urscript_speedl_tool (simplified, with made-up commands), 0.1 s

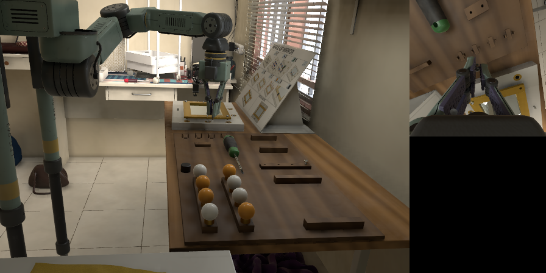R 38 274 1030, 1 100 0, -95 1 31, 7. Base. Camera 366, 2 33 94, 100 -5 0

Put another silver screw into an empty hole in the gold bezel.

speedl(in_tool([-0.114, 0.111, -0.003, 0.03, -0.01, -1.46]), a=5)
rq_move(254)
set_base([0.000, 0.000, 0.00])
